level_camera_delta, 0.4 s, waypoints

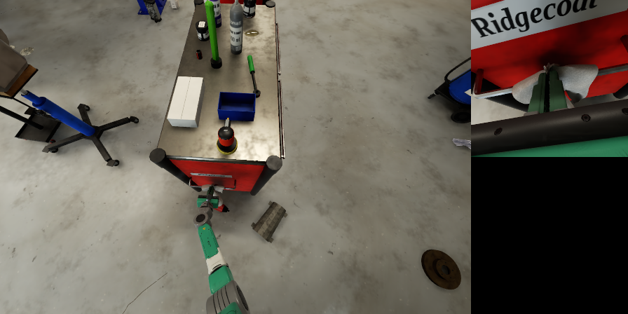R -142 934 161, 5 57 82, 100 0 -7, 4. Base. Camera 1588, 0 93 36, 100 0 0

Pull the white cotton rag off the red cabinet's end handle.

R500458500500500500496 B500500500
